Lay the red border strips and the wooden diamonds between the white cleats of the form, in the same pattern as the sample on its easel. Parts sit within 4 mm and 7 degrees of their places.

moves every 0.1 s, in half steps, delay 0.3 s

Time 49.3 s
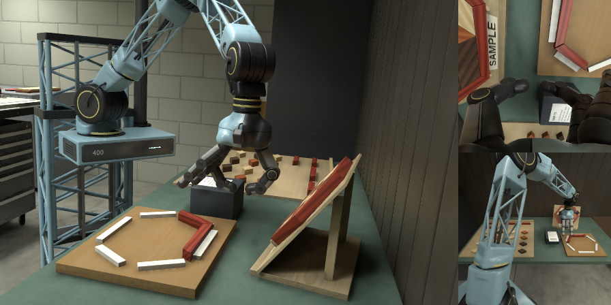C512 R515565463500600499403500524018t500479658i530624657m500520660r470616664e470443557

R575500610r500505496
R577502609r500504496
R577504609
R577504609503498499500r500503497
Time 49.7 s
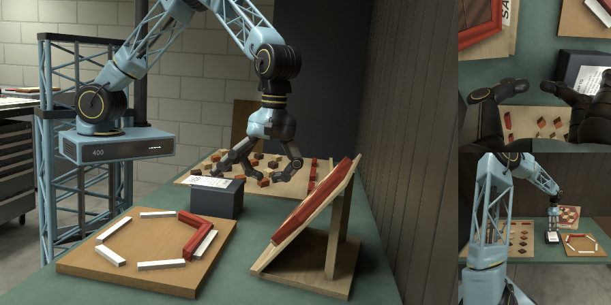C512 R532565486500600499403500524018t500479658i530624657m500520660r470622659e473441571

R575506610r500505496
R575510608
R573516604r500502498
R569520598
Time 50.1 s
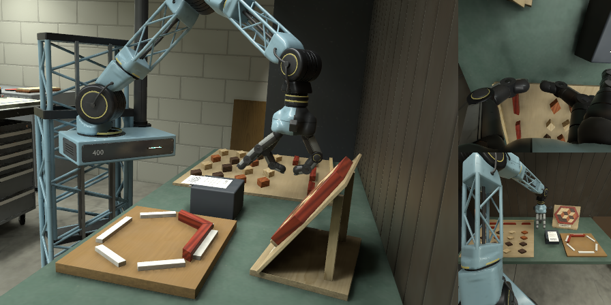C512 R548566509500600500403500524018t500479658i530624657m500520660r470622659e476442582

R557528582
R546532563e526526534
R526534539
R510530516
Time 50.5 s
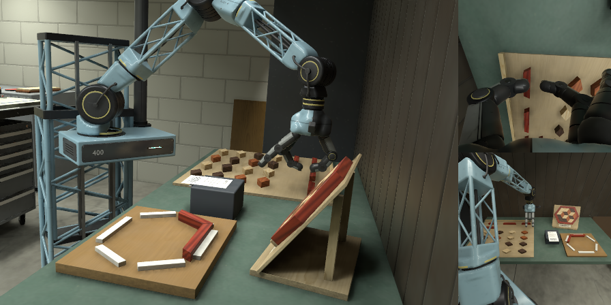C512 R562569528499600500403499524018t500479658i530624657m500520660r470624657e480446590

R501520503
hold
hold
hold
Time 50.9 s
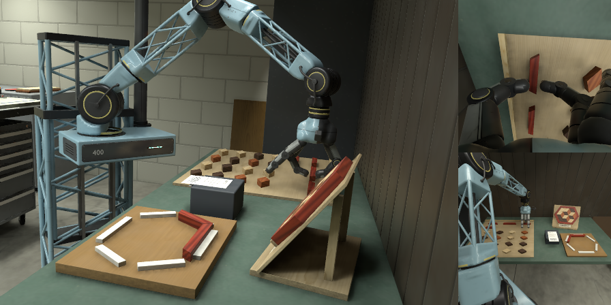C512 R567576534500600500403500524018t500479658i530624657m500520660r470624657e485451595

hold
hold
R501512503
R500524504
R501528507
